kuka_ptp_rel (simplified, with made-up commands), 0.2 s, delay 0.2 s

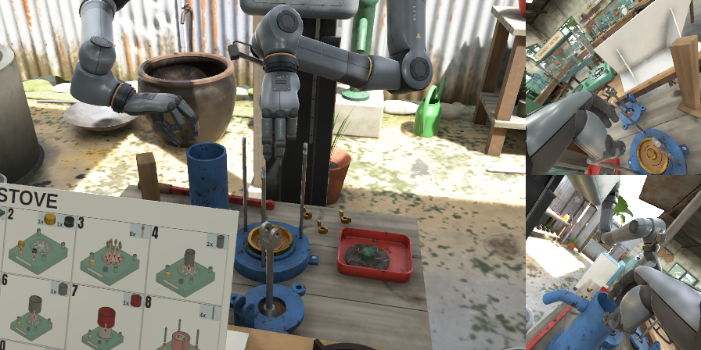R joints 4 67 -22 107 130 -66 -89, 402 -205 213, -3 49 -87, -5 87 49, 23, tips 17 27 124, 25 67 124, 6 66 124, -13 40 66. L joints 24 14 -52 110 -9 -98 69, 510 3 263, 5 0 -100, -98 -22 -4, 34, tips 16 -21 123, 26 -72 125, 6 -72 125, -13 -40 66. Torso joints 672. Base. Camera 1312 126 685, -85 -15 -51, -17 98 0

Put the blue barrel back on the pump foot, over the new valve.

R: PTP_REL {A1 0.05, A2 -0.06, A3 -0.02, A4 -0.14, A5 0.01, A6 -0.09, A7 -0.04}
R: GRIP(23.0)
L: PTP_REL {A1 -2.05, A2 2.70, A3 -1.06, A4 3.59, A5 1.21, A6 5.97, A7 -3.44}
L: GRIP(34.1)
